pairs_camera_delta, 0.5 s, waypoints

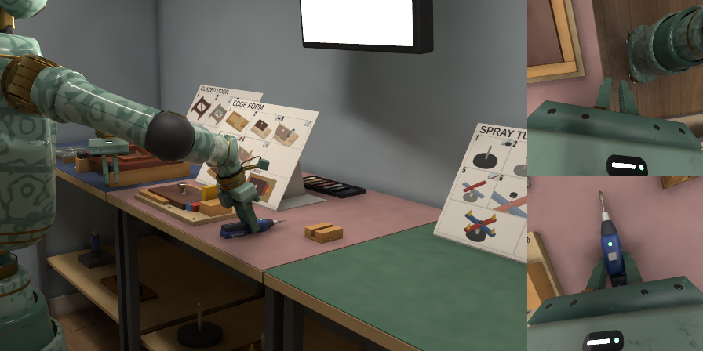R -33 122 1515, 31 86 41, 55 19 -81, 29. L -438 13 1787, 12 98 -13, -95 8 -30, 15. Base. Camera 486, 1 -97 -23

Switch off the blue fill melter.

R: position x=-1 y=+3 z=+1 rotation rx=-0.4 ry=-0.2 rz=+0.8 grip=+29 | L: position x=+1 y=+0 z=+0 | base forward=+0 left=+0 turn_left=-0.1
